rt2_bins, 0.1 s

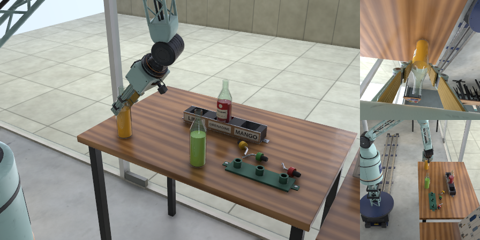R 683 103 130, 1 65 -76, -100 2 0, 57. Base. Camera -280 -826 747, 73 51 -46, 57 -82 -1

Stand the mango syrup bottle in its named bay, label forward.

0 128 127 141 128 128 125 186 128 128 128
